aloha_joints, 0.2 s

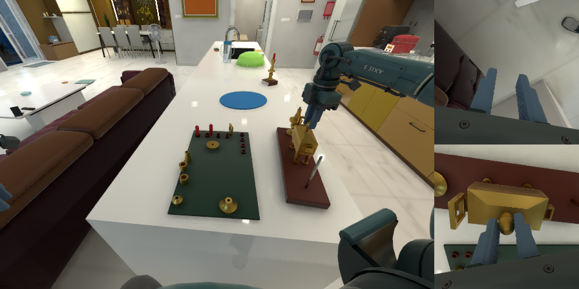R joints 117 70 -114 76 -82 94 106, 460 -515 184, 0 0 -100, -98 21 1, 20. L joints 101 53 -105 78 -83 85 -51, 530 361 121, 0 1 -100, -97 -25 0, 27. Torso joints 446. Base. Head -22 38. Camera 109 -32 487, 73 -29 -62, -37 -93 0
[1.760, 0.923, -1.840, 1.369, -1.443, 1.485, -0.892, 0.24, 2.049, 1.230, -1.997, 1.324, -1.424, 1.639, 1.853, 0.19, 0.446, 0.000, 0.000, 0.000, -0.383, 0.664]

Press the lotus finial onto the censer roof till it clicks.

[1.760, 0.923, -1.840, 1.369, -1.443, 1.485, -0.892, 0.24, 2.039, 1.233, -1.999, 1.326, -1.426, 1.628, 1.851, 0.00, 0.446, 0.000, 0.000, 0.000, -0.382, 0.664]
